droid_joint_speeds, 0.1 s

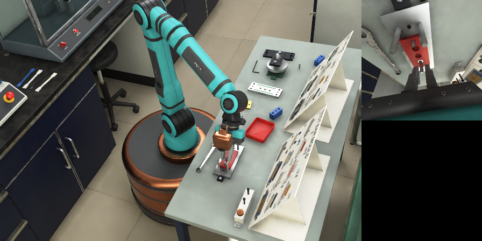R joints 12 -12 126 -33 55 78, 527 -204 52, 14 -49 -86, 96 27 0, 18. Camera 1250 -1071 1370, -53 49 -69, 75 64 -13

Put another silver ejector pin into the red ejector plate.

[0.01, -0.04, -0.09, 0.05, 0.11, -0.10, 0.83]
